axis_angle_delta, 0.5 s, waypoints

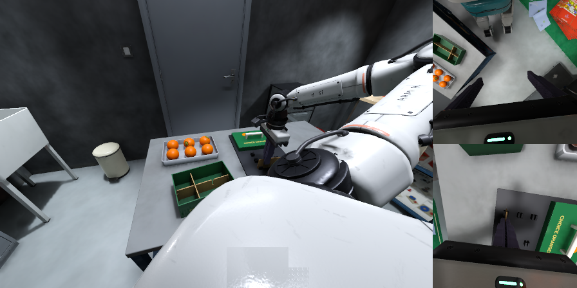R 122 -596 52, 0 0 -100, 58 -81 0, 2. L 438 47 440, 0 0 -100, 0 100 0, 128. Base. Head -64 35. Camera 108 -79 475, 35 -73 -58, -90 -43 0

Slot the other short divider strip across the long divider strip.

right position: 0.4 0.8 8.0; rotation: 0.00 0.00 1.00 22.0; gripper: 0.0
left position: 0.0 0.0 0.0
base: 0.0 0.0 0.0
